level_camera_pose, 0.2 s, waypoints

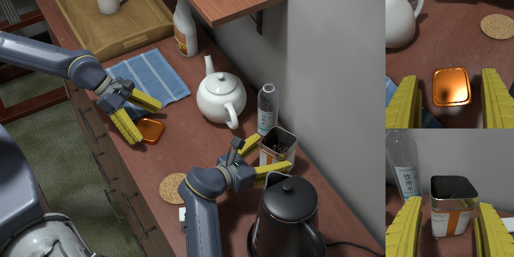R 123 1208 930, 77 26 58, 60 0 -80, 90. L -206 1245 1079, 66 69 -28, -39 0 -92, 100. Camera 1279, -5 76 65, 100 7 0
R531802482577526558560500420090 L448811520566569472461500408100

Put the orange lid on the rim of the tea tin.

R534805485577526558561500420090 L449815519566569472461500408100
